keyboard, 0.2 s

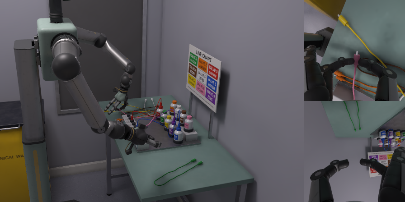R 44 765 1353, 75 47 47, -54 1 84, 24, tips 0 -22 129, 23 99 132, 0 20 131, -23 102 129. L -199 956 2105, -23 97 7, 73 13 67, 7, tips 0 18 129, 23 -94 136, 0 -7 131, -23 -96 135. Base. Camera 993, 1 39 92, 100 -3 0

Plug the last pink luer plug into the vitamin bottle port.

R> x1 L> x7 thumb 0 -1 0 index 0 1 1 middle 0 1 -1 ring 0 1 0
